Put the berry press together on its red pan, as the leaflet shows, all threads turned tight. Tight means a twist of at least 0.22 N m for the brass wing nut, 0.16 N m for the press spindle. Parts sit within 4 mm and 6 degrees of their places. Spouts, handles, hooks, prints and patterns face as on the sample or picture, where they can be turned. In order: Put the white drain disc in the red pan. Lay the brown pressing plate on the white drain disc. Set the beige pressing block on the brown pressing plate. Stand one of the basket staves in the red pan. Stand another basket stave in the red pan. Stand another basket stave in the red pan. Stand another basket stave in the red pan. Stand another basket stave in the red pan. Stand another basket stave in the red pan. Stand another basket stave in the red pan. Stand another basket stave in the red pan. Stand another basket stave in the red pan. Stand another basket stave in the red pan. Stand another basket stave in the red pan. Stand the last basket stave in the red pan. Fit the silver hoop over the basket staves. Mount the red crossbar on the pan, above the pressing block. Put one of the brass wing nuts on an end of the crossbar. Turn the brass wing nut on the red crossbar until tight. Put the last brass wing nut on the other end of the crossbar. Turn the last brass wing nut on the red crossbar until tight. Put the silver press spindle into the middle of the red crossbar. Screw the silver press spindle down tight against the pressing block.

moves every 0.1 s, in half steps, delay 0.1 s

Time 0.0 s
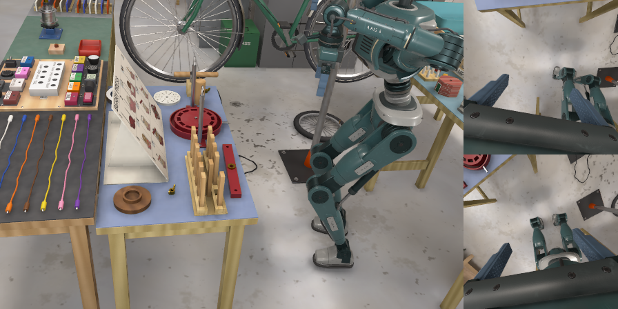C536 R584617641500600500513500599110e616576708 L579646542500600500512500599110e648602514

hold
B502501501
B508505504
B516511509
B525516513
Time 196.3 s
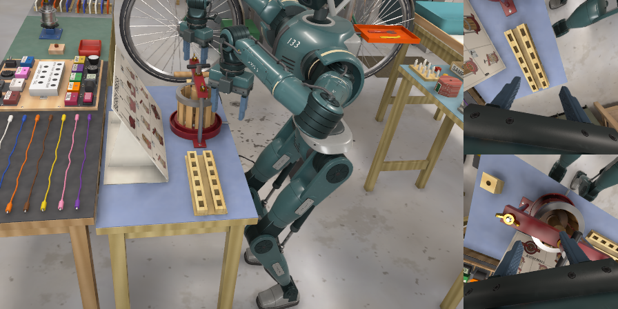C536 R484663598500600500579500439066e500603672 L511657508501600501592500461070e557619451

R493500442501480498500
R469500438500480500500
R456500453500480500500
R453502479500480500500
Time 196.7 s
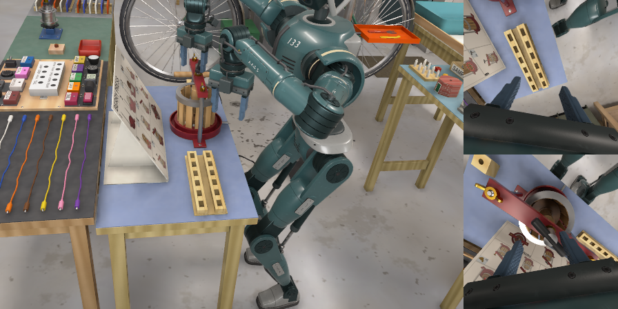C536 R481663586500600501587500451066e496602662 L511658508501600501592500461070e557619451

R455502504498482499500
R459502521499482502500
R480500540499480502500
R501500552500480500500
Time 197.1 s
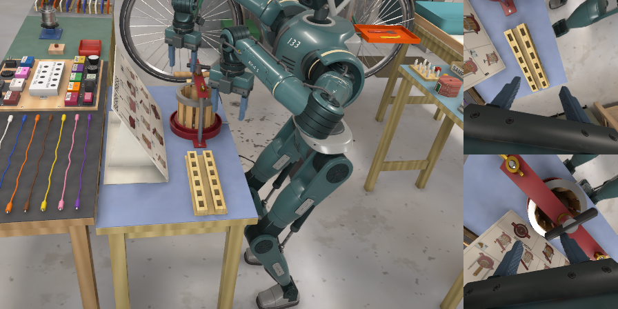C536 R473664587500600500593500464067e494604659 L511658508501600501592500461070e557619451

R520500548500480500500
R531500531500480500500
R542500506500480500500e510492513
R544500484500480500500
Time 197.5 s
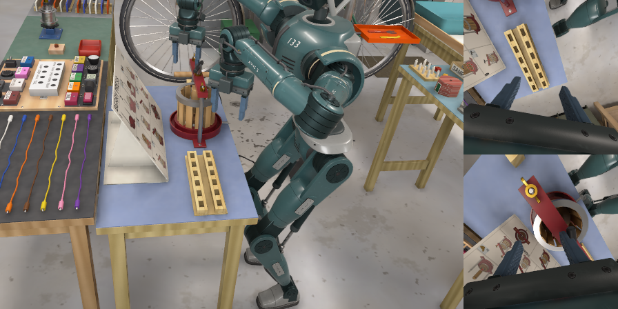C536 R477664596500600500597500478066e497606668 L511657508501600501592500461070e557619451

R535500464501480498500
R519502446501480498500
R500502438500480500500
R484500440500480500500
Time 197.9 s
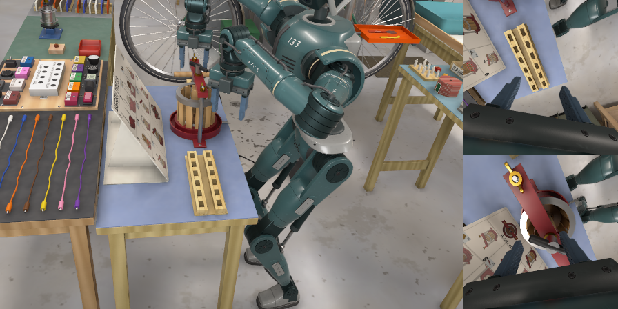C536 R483664588500600501600500492066e495604663 L511657508501600501592500461070e557619451

R466500459500480500500
R455500479498480499500
R456500503499482502500
R467502522499482502500
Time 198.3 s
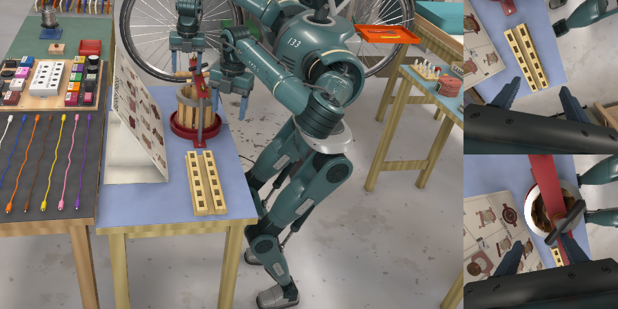C536 R476664580500600500600500507067e491605654 L511658508501600501592500461070e557619451

R478502542500480500500
R494502555500480500500
R515502548500480500500e517500545
R534500528500480500500
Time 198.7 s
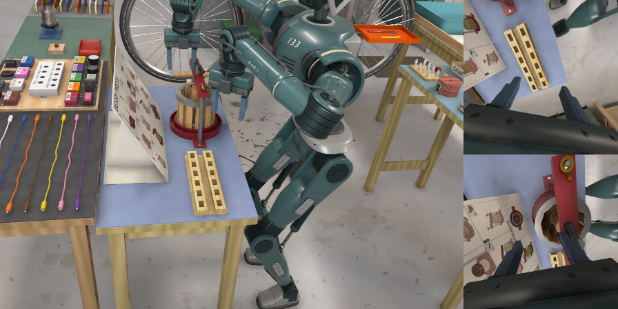C536 R473664589500600500598500521066e492608660 L511658508501600501592500461070e557619451

R543500504500480500500
R546500486500480500500
R542500459501480498500
R533500439501480498500
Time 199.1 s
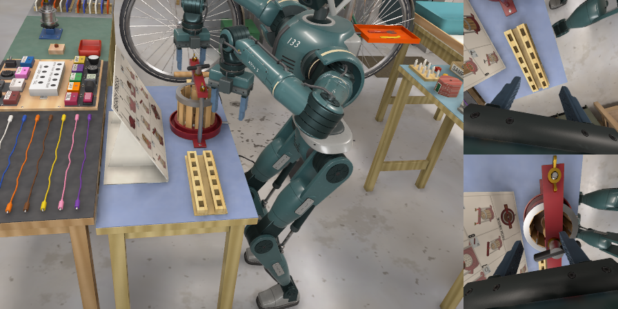C536 R480664590499600500594501533066e494607664 L511658508501600501592500461070e557619451

R512500435500480500500
R490500450500480500500
R471500466500482500500
R458500481499482502500
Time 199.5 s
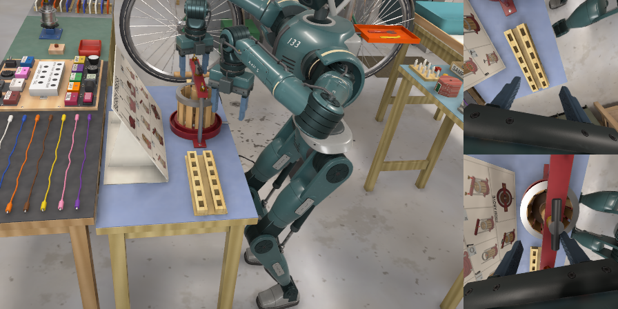C536 R483664578500600501588500547067e491606653 L511657508501600501592500461070e557619451

R455500507499480502500
R459502534500480500500
R473502545500480500500
R493502543500480500500e511502537
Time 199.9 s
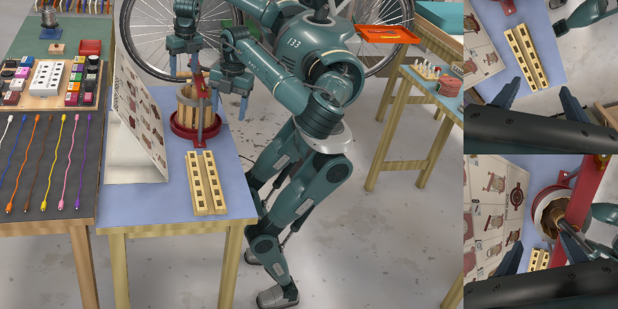C536 R474665580499600500580500560066e490609653 L511658508501600501592500461070e557619451

R519500534500480500500e513496537
R538500526500480500500
R550500508500480500500
R551500488500482500460
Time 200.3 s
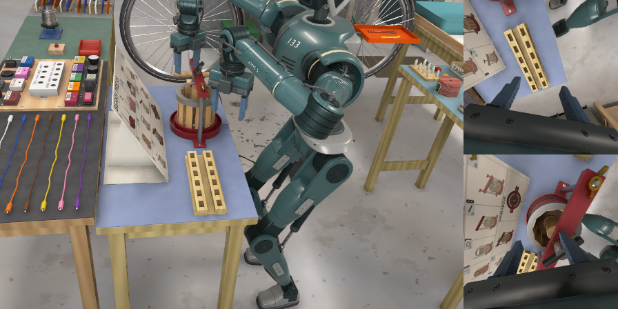C536 R478665586499600500570501571066e492609660 L511658508501600501592500461070e557619451

R540500486501488498460
R524502499501496498460
R514502511500500500460
R511502515500500500460
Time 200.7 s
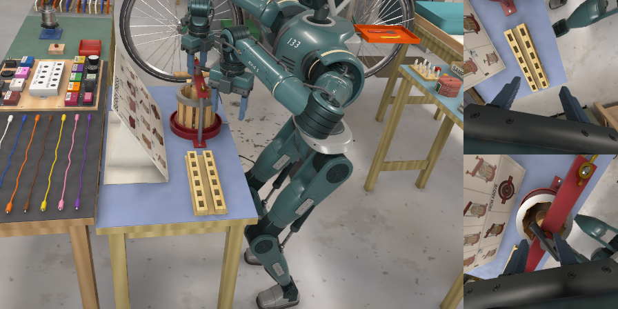C536 R486665585499600500565500576040e492609660 L511657508501600501592500461070e557619451

R508502509500500500464
hold
hold
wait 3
R500500500500534500500
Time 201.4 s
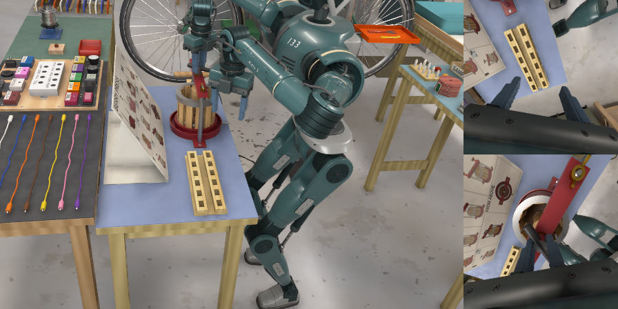C536 R487665587499600500565501576021e493609662 L511658508501600501592500461070e557619451

R500500500498566499500
R500500500498582499500e507482498
R500500500500582500500
R500500500500582500500
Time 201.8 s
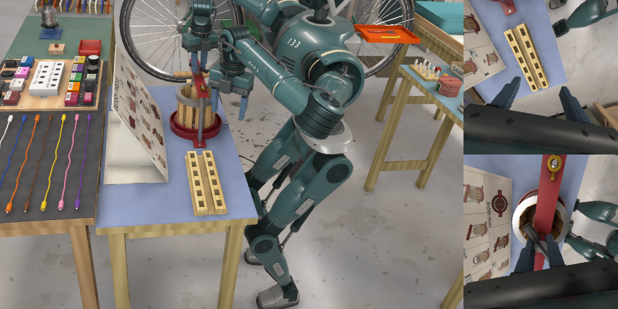C536 R487665587499600500588501547021e494607662 L511657508501600501592500461070e557619451

R500500500500578500500
R500500500500562500500
R500500500500544500500
R500500500500524500500
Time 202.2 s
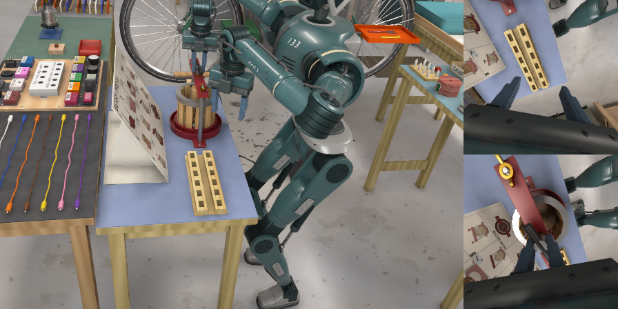C536 R487665587500600500600500496021e495604662 L511658508501600501592500461070e557619451

hold
hold
R500500500500502500510
hold
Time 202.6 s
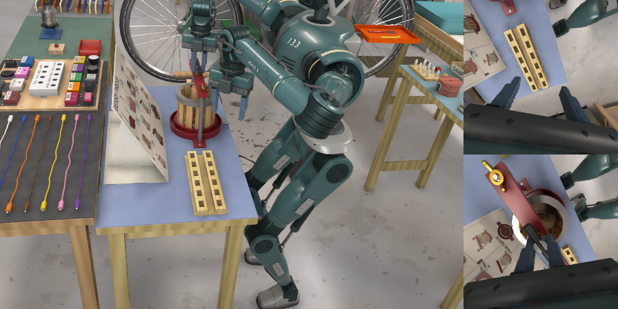C536 R487665587500600500599500486021e495604662 L511658508501600501592500461070e557619451

hold
hold
R502498501
R502480504
R501460511500500500539e514480511
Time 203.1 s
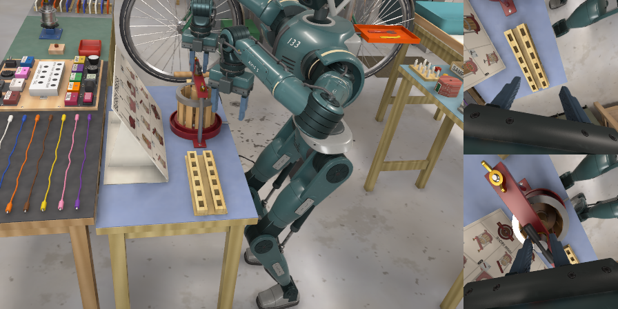C536 R487665587500600500599500485031e495604662 L511658508501600501592500461070e557619451

R503442528e524476528
R505434548
R505436569
R508442582
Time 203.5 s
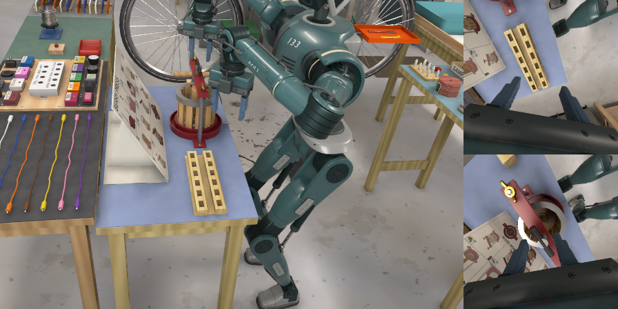C536 R487654593499600500599501485050e499600667 L511658508501600501592500461070e557619451

R508452584
R507462576
R506474562
R504482545
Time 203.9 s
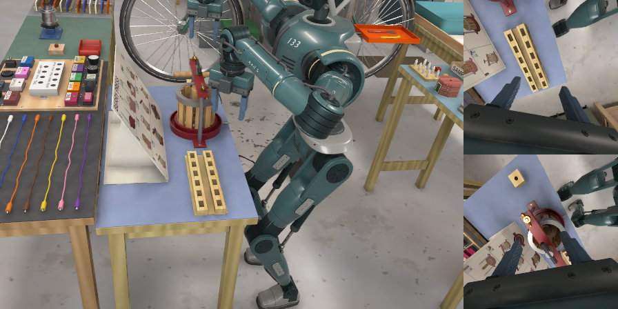C536 R489644609499600500599501485070e508602681 L511657508501600501592500461070e557619451

R502492525
hold
hold
hold
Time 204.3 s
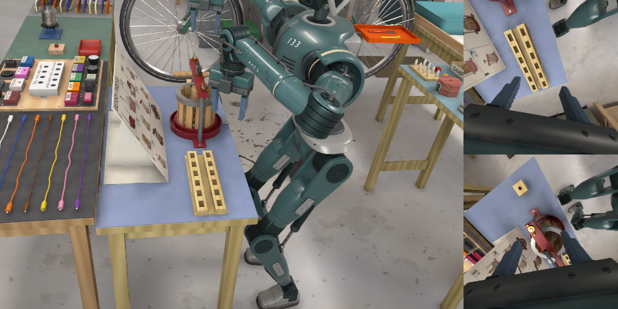C536 R489642616500600500599500485070e511604686 L511657508501600501592500461070e557619451

hold
hold
hold
hold
